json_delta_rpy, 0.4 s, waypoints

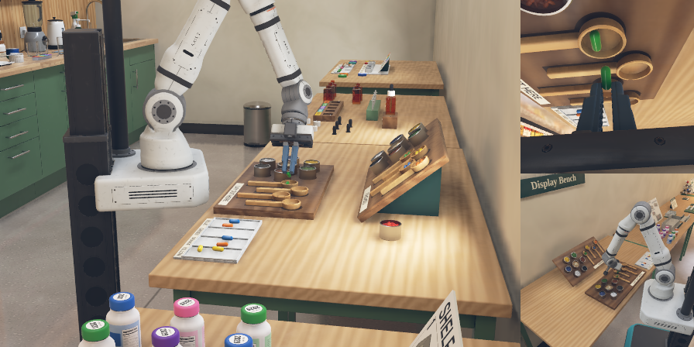R 378 -145 77, -21 -57 -79, 94 -34 0, 9. Base. Camera 58 -1883 541, 13 96 -26, 99 -14 -1

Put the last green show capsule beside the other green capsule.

{"arm": {"position": {"x": 12.5, "y": 19.4, "z": -12.2}, "rotation": {"roll": -0.7, "pitch": 0.5, "yaw": 0.3}, "grip": 0.06}}
